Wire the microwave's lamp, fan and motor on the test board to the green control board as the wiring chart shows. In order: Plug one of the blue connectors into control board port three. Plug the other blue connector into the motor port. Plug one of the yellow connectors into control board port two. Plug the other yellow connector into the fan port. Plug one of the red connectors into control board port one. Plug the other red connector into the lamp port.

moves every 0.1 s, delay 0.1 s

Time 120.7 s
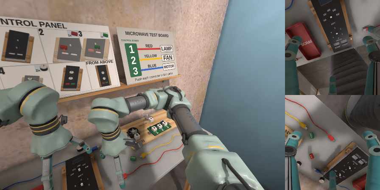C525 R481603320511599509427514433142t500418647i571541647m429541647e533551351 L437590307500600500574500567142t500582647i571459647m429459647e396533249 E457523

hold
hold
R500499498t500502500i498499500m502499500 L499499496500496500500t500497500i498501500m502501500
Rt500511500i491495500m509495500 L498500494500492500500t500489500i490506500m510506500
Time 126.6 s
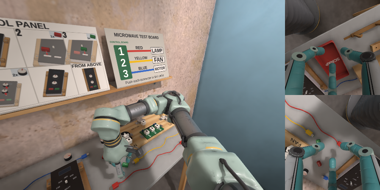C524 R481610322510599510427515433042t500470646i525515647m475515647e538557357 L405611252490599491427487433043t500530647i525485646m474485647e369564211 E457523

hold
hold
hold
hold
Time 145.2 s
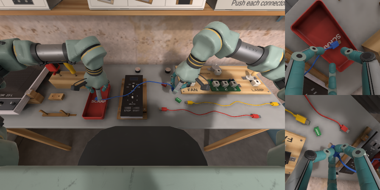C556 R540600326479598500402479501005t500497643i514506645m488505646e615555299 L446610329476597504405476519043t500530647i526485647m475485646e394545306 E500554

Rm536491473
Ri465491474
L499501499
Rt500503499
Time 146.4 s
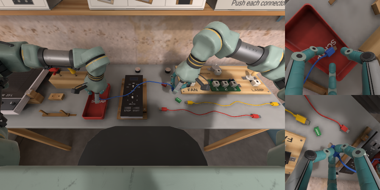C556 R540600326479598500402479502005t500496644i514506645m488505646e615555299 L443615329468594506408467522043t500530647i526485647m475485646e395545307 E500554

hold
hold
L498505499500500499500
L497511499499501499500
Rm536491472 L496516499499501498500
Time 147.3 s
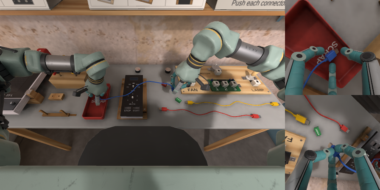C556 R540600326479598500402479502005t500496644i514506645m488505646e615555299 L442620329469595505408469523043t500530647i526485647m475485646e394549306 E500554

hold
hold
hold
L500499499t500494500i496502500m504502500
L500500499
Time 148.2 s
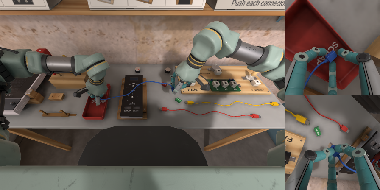C556 R540600326479598500402479501005t500496644i514506645m488505646e615556299 L442621329469595505408469523032t500522647i522488647m479488646e394550306 E500554

Lt500494500i496503500m504502500
Lt500494500i496503500m504502500
Lt500494500i496503500m504502500
Lt500500499i495502500m504502500
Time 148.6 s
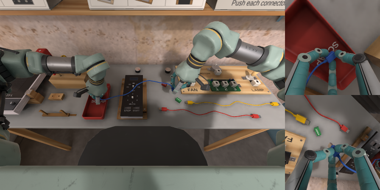C556 R540600326479598500402479501005t500496644i514506645m488505646e615556299 L442622329469595505408469523020t500515647i517490647m484491647e394550306 E500554

Li499500500m502501500
Lt500490495i488506494m512507494
Lt500480490i477513485m523513485
Lt500475485i469517476m530517476
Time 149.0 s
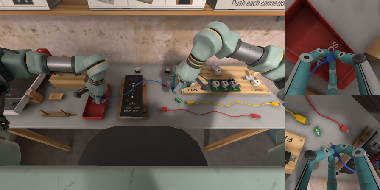C556 R540600326479598500402479501005t500496644i514506645m488505646e615556299 L442621329469595505408469523012t500510645i515493646m486493646e394550306 E500554

Lt500480488i470515477m530515477
hold
hold
Lt500482489
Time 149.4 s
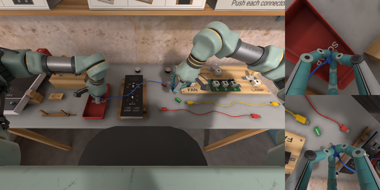C556 R540600326479598500402479501005t500496644i514506645m488505646e615556299 L442621329469595505408469523008t500507644i513494646m487494646e394550306 E500554

L500498499i470514478m530513477
L500496499
L500491499
L501484499500499499500
L502477499500498496500
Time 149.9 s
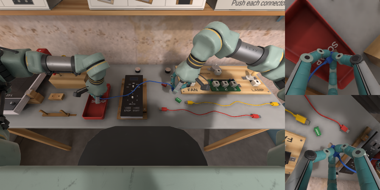C556 R540600326479598500402479502005t500496644i514506645m488505646e615555299 L442621329469595505408469524008t500506644i513494646m487494646e394549306 E500554

L505471498500495492500i470513478m531513477
R501498499 L510468498500492488500
R502498499 L519468498499490483500
R504498499 L529471498499490480500
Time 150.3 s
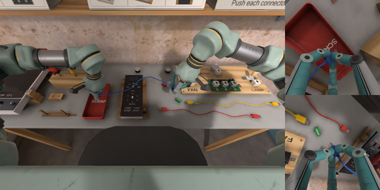C556 R540600326479598500402479501005t500496644i514506645m488505646e615555299 L443614329474596504406474521008t500506644i513494646m487494646e391546305 E500554

R505499499 L538475498498490477500t500483489i469512477m532512477
R506499500 L543478498499491476500
R506499500 L545481497498491477500
R505499500 L541483497499493479500
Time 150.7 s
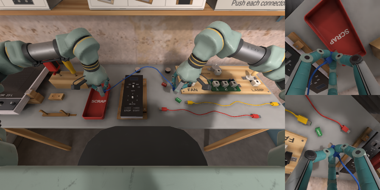C556 R541600326479598500402479501005t500496644i514506645m488505646e616555298 L454605329498600501400498509008t500506644i513493646m487494646e390549303 E500554

R504499499 L533487497499494483500
L523490498499496488500
hold
L506497499500499496500t500484490i468512476m532511476
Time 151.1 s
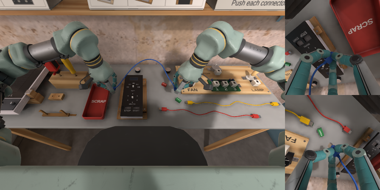C556 R543600327479598500402479502005t500496644i514506645m488505646e617555297 L466601328517598500402517502008t500506644i513493646m487494646e391554304 E500554

hold
hold
Lt500485490i469512477
R500498499
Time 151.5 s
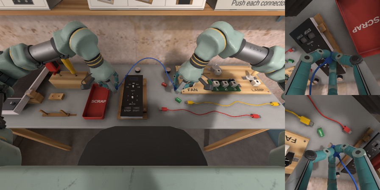C556 R543600327479598500402479501005t500496644i514506645m488505646e617555297 L468600328521598500402521501008t500506644i513493646m487493646e391555304 E500554

hold
hold
R499498500
Lt500486491i468512477m533510476
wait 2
R500498499 Li469511478m532510477
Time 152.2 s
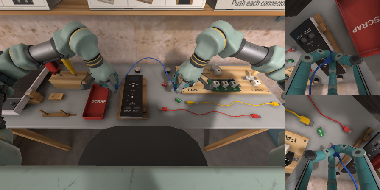C556 R543600327479598500402479502005t500496644i514506645m488505646e617555297 L468600328521598500402521501008t500506644i513493646m487493646e391555304 E500554

B500497500
B500489500
Lt500487492i468511476m533510476 B499480500
B499471500
L505497498 B498462500
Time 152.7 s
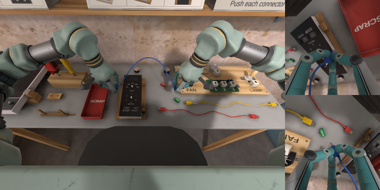C556 R543600327480598500402480501005t500496644i514506645m488505646e619555297 L468600328521598500402521501008t500506644i513493646m487493646e393555304 E500554

Li468510477 B498453500
B498447500
B498441500
Lt500488493m533509476 B497437500
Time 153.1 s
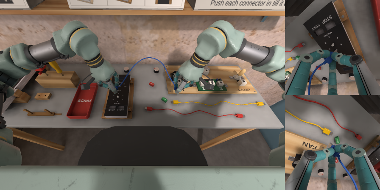C556 R543600327480598500402480502005t500496644i514506645m488505646e618555297 L468600328521598500402521501008t500506644i513493646m487493646e392555304 E500554

B497433500
B497430500
B497429500
B497429500
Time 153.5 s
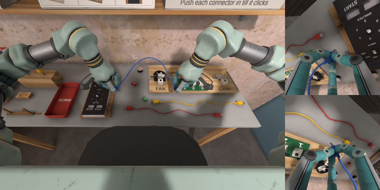C556 R543600327480598500402480502005t500496644i514506645m488505646e617555297 L468600328521598500402521501008t500506644i513493646m487492646e391555304 E500554

B497431499
B497433500
Lt500489494i467510477 B498438500
B498443500
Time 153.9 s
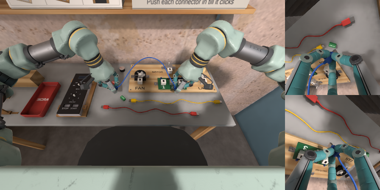C556 R542600327479598500402479501005t500496644i514506645m488505646e619555297 L468600328521598500402521501008t500506644i513493646m487492646e394555303 E500554

Lt500490494i467509477 B498449499
Lm534509476 B498456500
B498464500
B499473500
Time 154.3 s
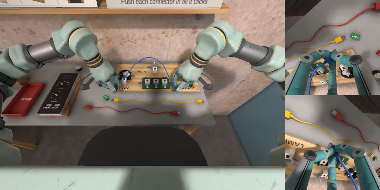C556 R542600327479598500402479502005t500496644i514506645m488505646e618555297 L467600328521598500402521501008t500506644i513492646m487492646e392555303 E500554

B499482500
B500491500
hold
Lt500491495
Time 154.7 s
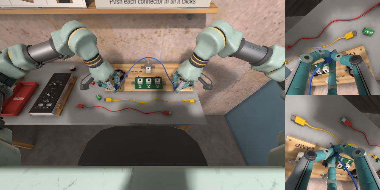C556 R542600327479598500402479501005t500496644i514506645m488505646e615555298 L467600328521598500402521501008t500505644i513492646m487492646e389555303 E500554

hold
hold
hold
R498500502500500502500 L507499502500500498500i466509477m534508476
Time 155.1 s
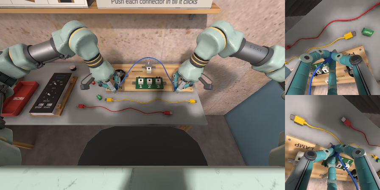C556 R543600327480598500402480501005t500496644i514506645m488505646e617555297 L468600328521598500402521501008t500506644i513492646m487492646e391555304 E500554

R494501507501500504500 L515501507500500494500t500492495m534508475
R488503515501500508500 L528503516500500489500
R484505522501499512500 L541505523499500484500i466508476
R481506527501499515500 L552506529499500480500
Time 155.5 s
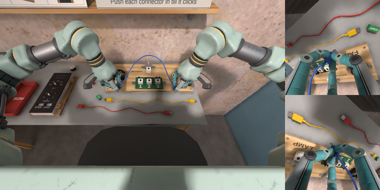C556 R541600329476597500403476501005t500496644i514506645m488505646e616556298 L471600330525597500403525501008t500506644i513492646m487492646e392557305 E500554

R479507530502499517500 L559507532499500477500
R477507531502500518500 L562508533499500476500
R477508531502500518500 L561508533500500476500
R478507529502500516500 L556508536500500478500
